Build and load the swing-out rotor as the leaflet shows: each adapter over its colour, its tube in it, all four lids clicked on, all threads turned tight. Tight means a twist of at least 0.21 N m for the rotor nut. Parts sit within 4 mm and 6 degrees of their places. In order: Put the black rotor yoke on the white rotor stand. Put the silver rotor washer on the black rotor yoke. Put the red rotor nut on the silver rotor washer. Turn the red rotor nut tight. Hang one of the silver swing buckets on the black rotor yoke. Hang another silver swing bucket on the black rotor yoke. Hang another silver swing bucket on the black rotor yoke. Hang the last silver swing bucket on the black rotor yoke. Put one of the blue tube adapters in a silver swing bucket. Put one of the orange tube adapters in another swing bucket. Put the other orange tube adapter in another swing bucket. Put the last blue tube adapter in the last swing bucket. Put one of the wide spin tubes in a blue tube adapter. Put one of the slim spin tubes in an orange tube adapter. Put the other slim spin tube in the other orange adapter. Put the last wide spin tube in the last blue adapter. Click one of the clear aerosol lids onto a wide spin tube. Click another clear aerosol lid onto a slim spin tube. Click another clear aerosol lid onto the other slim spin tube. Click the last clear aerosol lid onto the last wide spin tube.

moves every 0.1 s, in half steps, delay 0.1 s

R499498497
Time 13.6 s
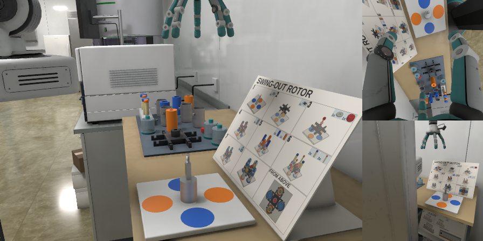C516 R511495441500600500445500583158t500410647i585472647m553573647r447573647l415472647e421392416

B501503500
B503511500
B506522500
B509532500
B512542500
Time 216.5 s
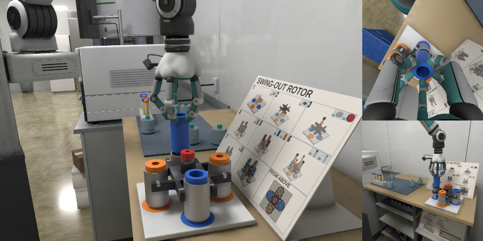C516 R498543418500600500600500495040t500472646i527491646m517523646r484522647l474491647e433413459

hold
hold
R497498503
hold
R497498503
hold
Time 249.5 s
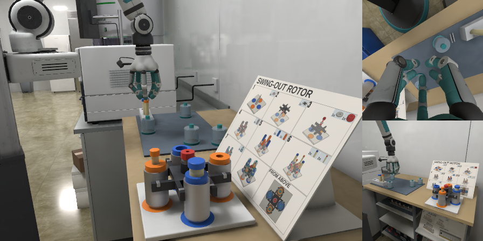C516 R466548520500600499593500536031t500477647i522493646m514519646r486519647l478492647e416399502

R485502609504490502500
R483504608503490499500
R484506606503490499500
R487510599502490501500
R488514586502492501500
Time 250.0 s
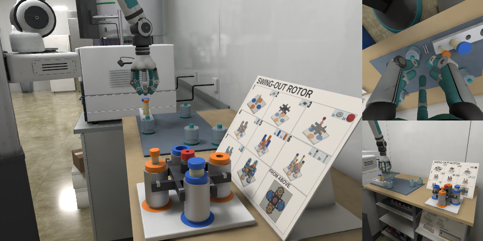C516 R461550553501600499589500546031t500477647i522493646m514519646r486519647l478492647e417403519

R492520562502494501500
R495522537502496501500
R498514514
hold
hold
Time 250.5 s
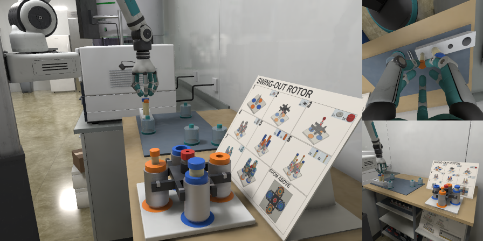C516 R459555565500600499587500549031t500477647i522493646m514519646r486519647l478492647e419407525

hold
hold
R502498496
hold
R500498496
hold
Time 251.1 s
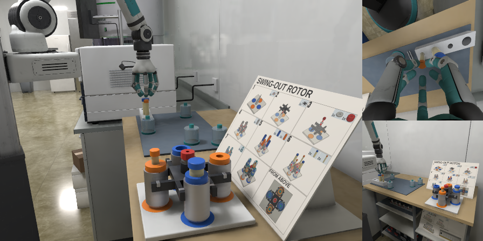C516 R459555565500600500587500549031t500477647i522493646m514519646r486519647l478492647e419407525

hold
R500516496
R500532496503498499500t500502500m499499500r501499500l501501500
R502534496t500505500i496502500m497496500r503496500l504502500
R500526496t500505500l505502500
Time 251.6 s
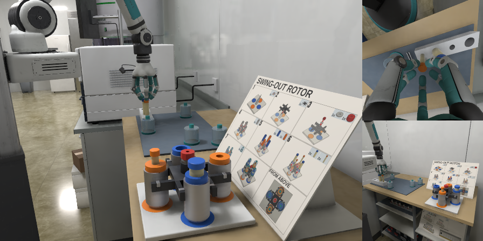C516 R460560565500600501587499550030t500478647i522493646m514519646r486518647l478493647e421409527

R499514497500500500500t500505500m497496500r503496500l505501500
Rt500505500i496501500m497496500r503496500l505501500
R499498497t500505500i496501500m497496500r503496500l505501500
Rt500500499i496501501m499500500r501499500l505502500
Ri498501500m500500499l500500499
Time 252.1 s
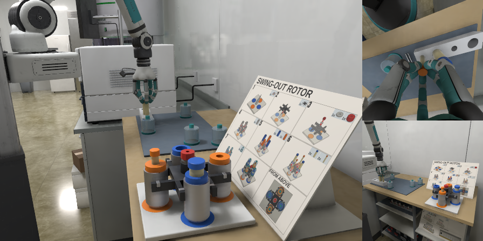C516 R460562564500600501586499550019t500484648i517495647m511514648r490514648l483494648e423411529

Rt500507496i494502496m495493495r506492495l508503495
R499496497t500512495i488504492m491487492r509487492l514505492
R499478497t500513494i485505490m489485490r511485489l517506490
R499454497t500512494i485505491r511485490
R500428496m489485490r510484489
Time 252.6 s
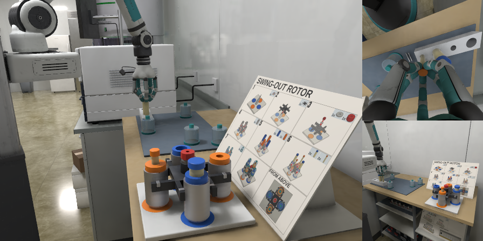C516 R460559565500600501587499550017t500485646i516495646m510514646r491514647l485495646e422410528

R501412492t500513493i485505491r510484489l516505490
R512418466i484506490m488484489r511483488l517505489
R523434438l518506489
R533454416
R535472404t500514492
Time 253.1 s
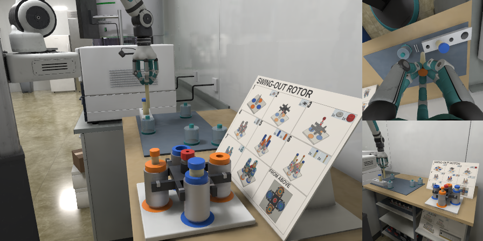C516 R463539556500600501586499550016t500485646i515495646m510514646r491513647l485495646e412400514

R539484401
R539490401
R537494401
R536494398
R538494399
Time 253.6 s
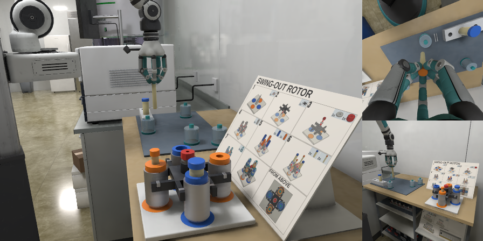C516 R473536529500600501586499550016t500485646i515495646m510514646r491513647l485495646e411397503

R538494399
R537494401
R537494401
R537494401
R540494399
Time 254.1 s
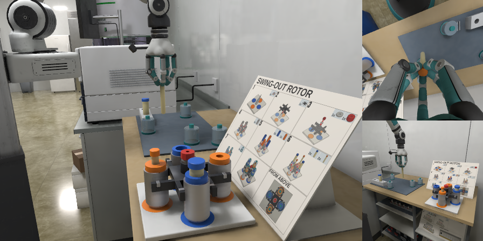C516 R483534502500600501587499550016t500485646i515495646m510514646r491513647l485495646e414397494

R540494399
R537494401
R537494401i485506491l517506490
R537494401
R539494401
